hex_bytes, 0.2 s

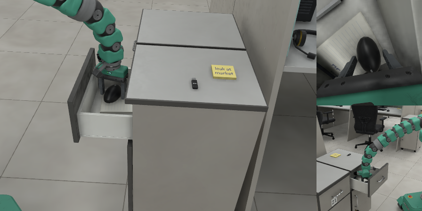R -142 733 1017, -1 100 -1, -96 0 29, 76. Camera 1263, 3 61 79, 100 -4 0

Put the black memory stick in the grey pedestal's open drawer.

8008007F38008008004FD
